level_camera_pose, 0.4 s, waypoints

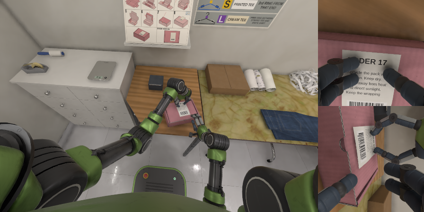R 220 680 344, -23 32 92, -7 -95 31, 34, tips 0 -26 146, 12 25 146, -12 25 147. L 161 705 479, 0 100 4, 97 -1 23, 30, tips 0 24 145, 12 -23 146, -12 -23 146. Base. Camera 1531, 0 84 55, 100 0 0
R555670336477532592493405531034t500500500i500500500m500500500 L540676370500600504597499523030t500500500i500500500m500500500 B500500500

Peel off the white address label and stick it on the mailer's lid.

R577666345477535591492406534090t500472500i500528500m500528500 L542675361500600504597499524037t500504501i500496501m500496501
